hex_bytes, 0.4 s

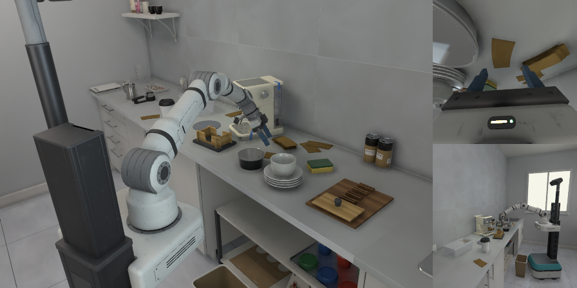R 196 673 1505, 48 87 -10, 24 -2 97, 78. Base. Camera 758, -3 41 91, 100 6 0

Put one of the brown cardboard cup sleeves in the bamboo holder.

7507AE9ED8D97D79514AC800800800
